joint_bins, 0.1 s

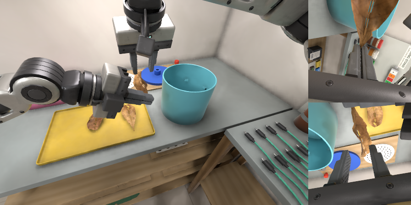R joints 109 24 -81 105 92 -96 74, 433 -42 1085, 34 4 -94, -11 99 0, 34. L joints 69 42 -66 128 79 -45 -85, 365 -42 1031, 17 -86 -48, 10 -47 88, 1. Torso joints 372. Base. Head -10 43. Camera 121 -15 1249, 72 -13 -69, -18 -98 0

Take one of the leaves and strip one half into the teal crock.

127 126 127 124 130 127 126 78 128 128 128 128 128 128 128 1 128 128 128 128 128 128
